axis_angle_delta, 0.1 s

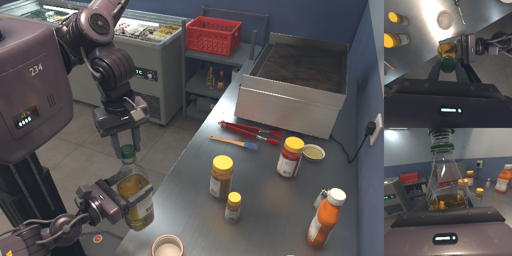R 385 35 1107, 33 94 0, 94 -33 -1, 78. L 382 19 1231, 1 -1 -100, -57 -82 0, 35. Camera 725 -379 1693, -32 72 -62, 91 41 1

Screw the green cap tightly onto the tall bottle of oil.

right position: 0.0 -0.1 0.2; rotation: 0.01 -0.99 0.13 0.4; gripper: 7.3
left position: 0.0 0.0 -0.2; rotation: 0.78 0.63 -0.03 0.9; gripper: 2.9
